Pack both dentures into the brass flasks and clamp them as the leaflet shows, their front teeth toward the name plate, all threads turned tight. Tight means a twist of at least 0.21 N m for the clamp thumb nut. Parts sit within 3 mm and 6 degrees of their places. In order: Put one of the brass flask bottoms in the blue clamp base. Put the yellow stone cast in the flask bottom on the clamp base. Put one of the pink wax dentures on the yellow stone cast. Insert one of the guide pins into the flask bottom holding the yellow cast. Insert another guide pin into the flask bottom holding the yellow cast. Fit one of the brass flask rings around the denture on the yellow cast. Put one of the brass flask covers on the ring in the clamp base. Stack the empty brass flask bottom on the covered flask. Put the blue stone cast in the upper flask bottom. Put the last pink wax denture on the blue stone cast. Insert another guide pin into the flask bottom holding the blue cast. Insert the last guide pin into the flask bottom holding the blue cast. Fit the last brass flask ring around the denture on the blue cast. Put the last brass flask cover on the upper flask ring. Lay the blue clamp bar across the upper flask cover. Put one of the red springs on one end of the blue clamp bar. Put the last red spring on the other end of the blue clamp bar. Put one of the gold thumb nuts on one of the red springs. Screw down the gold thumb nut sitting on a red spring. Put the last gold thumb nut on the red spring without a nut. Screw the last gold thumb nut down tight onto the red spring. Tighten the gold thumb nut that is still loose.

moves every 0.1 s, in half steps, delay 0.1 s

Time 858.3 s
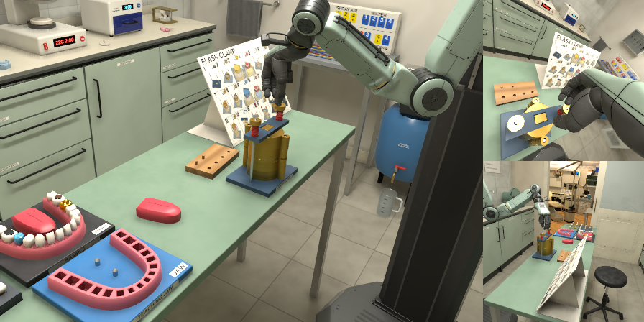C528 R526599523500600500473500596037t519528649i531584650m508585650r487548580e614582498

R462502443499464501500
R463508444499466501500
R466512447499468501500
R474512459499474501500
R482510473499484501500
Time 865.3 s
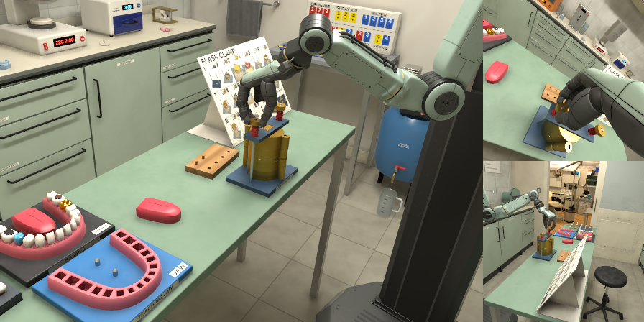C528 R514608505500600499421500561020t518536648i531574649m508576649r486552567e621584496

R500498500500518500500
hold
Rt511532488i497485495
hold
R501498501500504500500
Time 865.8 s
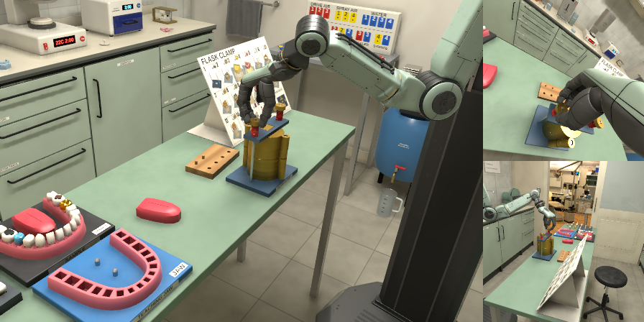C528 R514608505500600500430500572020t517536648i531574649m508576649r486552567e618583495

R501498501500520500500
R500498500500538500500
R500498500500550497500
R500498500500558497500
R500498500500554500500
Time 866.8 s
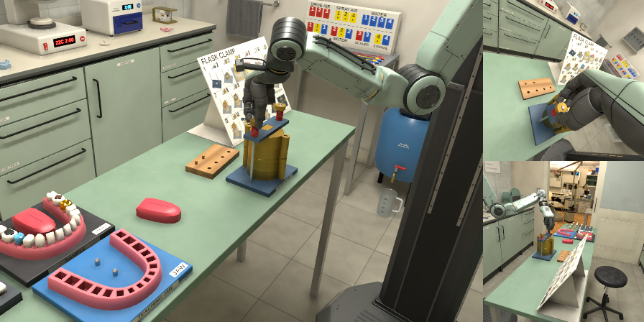C528 R514608505500600500479500598020t517536648i532574650m508576649r486552567e605579491

Rt503508498i499496499m500496499
Rt500499500i500501500m501500500
Rm500501500
Rt501500500i500501500
Rt501500500i500501500m500501500
Rt501498500i500503500m500503500
Rt502496500i499505500m500504500r500498503
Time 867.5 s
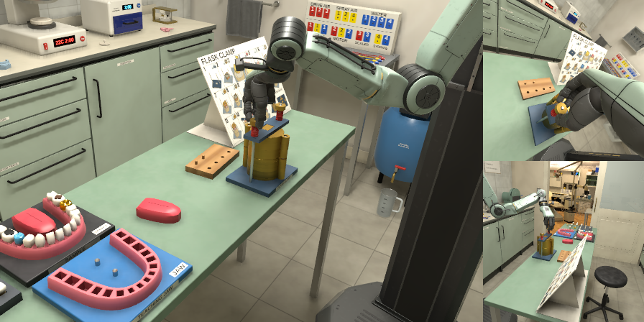C528 R514608506500600500480500598024t516533649i532576650m508577650r486552567e605579491

Rt502497500i499505500r501497507
Rt502499500i499503500m500501500r501497508
Rt501501500r500499507
Rt501501500r500500505
Rr500500504
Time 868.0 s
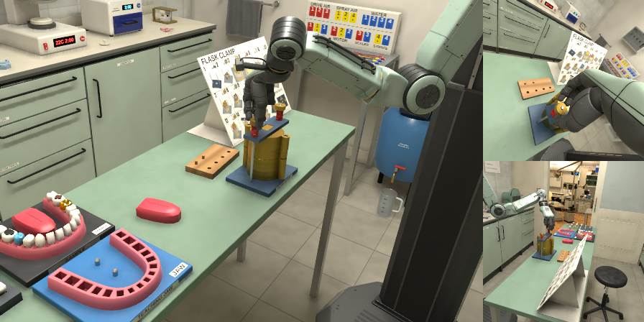C528 R515608506500600500480500598032t519530649i531582650m508581650r487548576e605579491

hold
hold
R500484500t500497500i500503500m500504500
R501466499t500493500i500507500m500507500
R510454499500490500500t500490500i500510500m500510500
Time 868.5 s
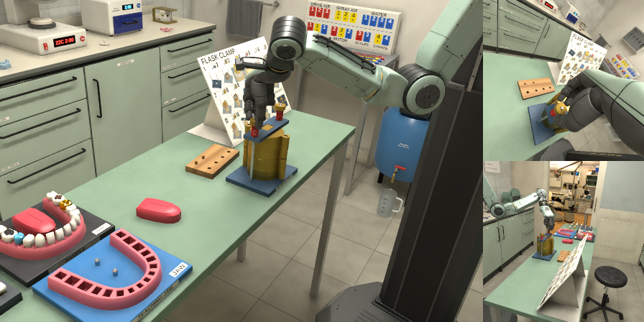C528 R515607506500600500480500598033t519530649i531582650m508582650r487548580e605578491

R520452498499480499500t500489500i500510500m500510500
R527458500500472500500t500489500i500510500m500511500
R531464499500468500500t500491500i500509500m500509500
R533468498500466500500
R531468499500466500500
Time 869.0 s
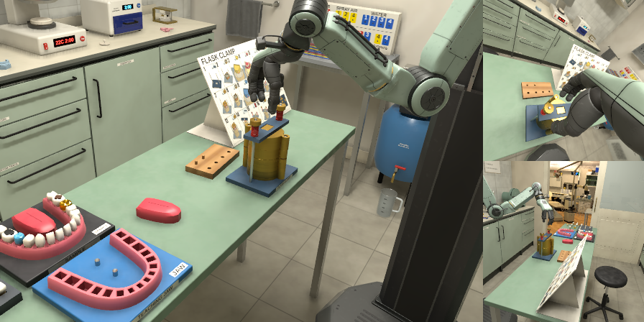C528 R519596505500600500464500593062t519516649i531597650m508597650r487548580e610580492

R531470499500466500500
R531470499500466500500
R531470499499468499500
R528472499499470499500
R520480498500478500500
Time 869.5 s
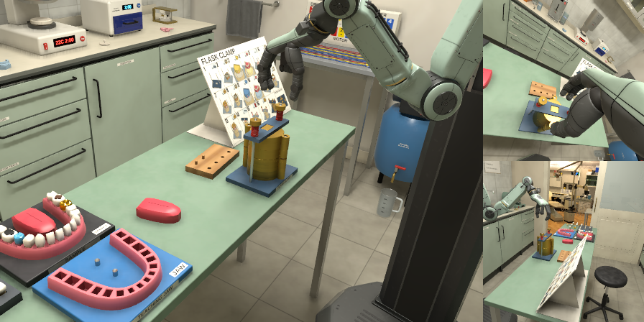C528 R529586505500600500433500574070t519512649i531601650m508601650r487548580e618583494

R511488498500486500500
R504494499
hold
R500500500
hold
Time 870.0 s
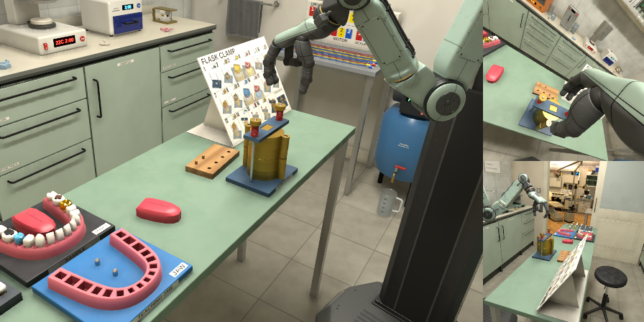C528 R532583504500600500424500565070t519512649i531601650m508601650r487548580e621584495

hold
hold
hold
hold
hold
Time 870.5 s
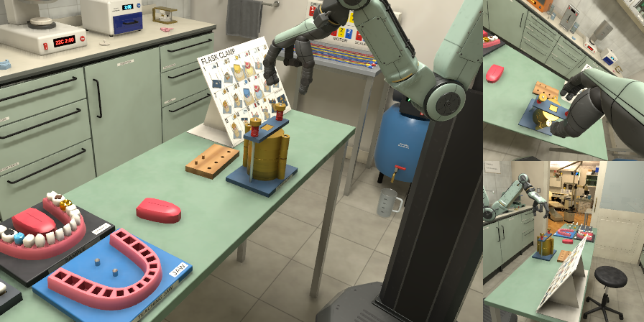C528 R532583504500600500425500566070t519512649i531601650m508601650r487548580e621584495

hold
hold
hold
hold
hold
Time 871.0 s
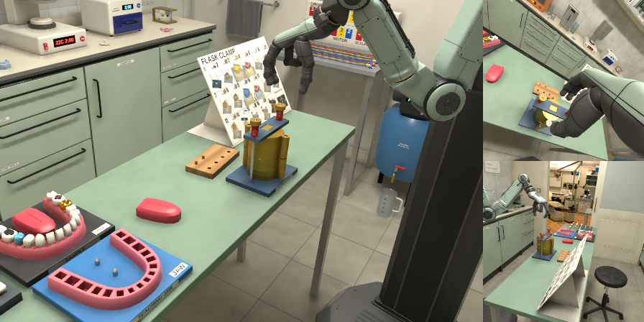C528 R532583504500600500425500566070t519512649i531601650m508601650r487548580e621584495

done
